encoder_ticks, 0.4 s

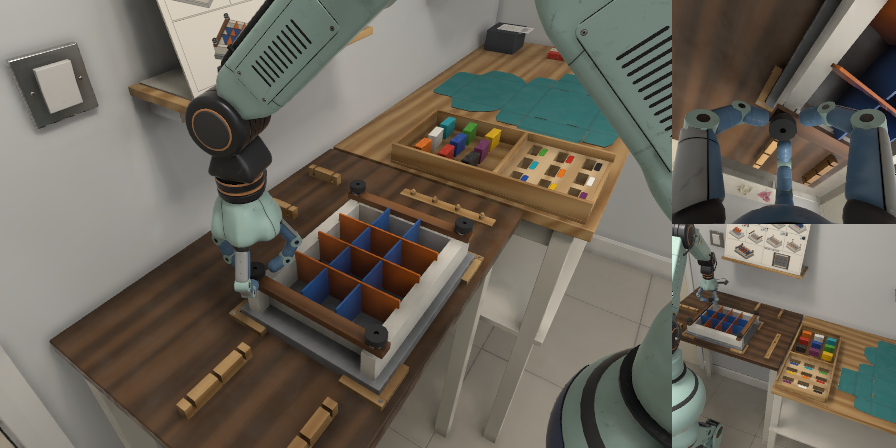R joints -12 30 97 -3 45 -168, 496 103 82, 1 -1 -100, -100 -2 -1, 37, tips 0 -27 133, 23 13 132, -23 14 132. Torso joints 279. Base. Camera 115 436 554, 46 -65 -61, -82 -57 -2
1915,2387,3156,2016,2560,141,37,0,-27,133,23,13,132,-23,14,132,279,0,0,2048

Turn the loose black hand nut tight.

1915,2387,3156,2016,2560,141,27,0,-21,133,19,11,132,-19,11,132,279,0,0,2048
